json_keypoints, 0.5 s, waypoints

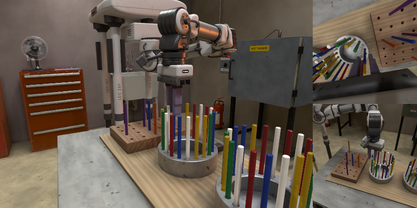R 720 -184 141, 0 0 -100, -100 4 0, 22. Base. Camera 1190 -480 289, -86 45 -23, 46 89 -2
{"arm": {"points": [719.3, -184.3, 260.5, 740.9, -185.2, 140.6, 698.5, -183.4, 140.5]}, "base": [0.0, 0.0, 0.000]}

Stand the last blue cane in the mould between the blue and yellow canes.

{"arm": {"points": [716.0, -185.1, 306.8, 737.5, -186.1, 186.9, 695.0, -184.3, 186.8]}}
